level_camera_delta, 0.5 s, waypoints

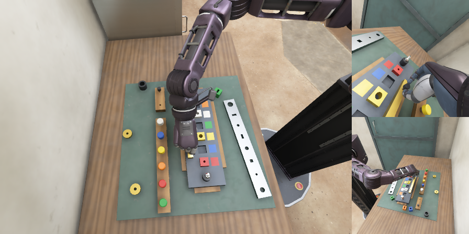R 25 529 176, 0 100 -2, 7 -2 -100, 8, tips 13 26 104, 13 55 105, 5 38 53, -8 35 47, -18 35 43. Base. Camera 599, -3 89 46, 100 3 0

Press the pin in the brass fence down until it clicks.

R500484516502500500504t500496500i499501500m500500506r500499505l500499505 B500500500
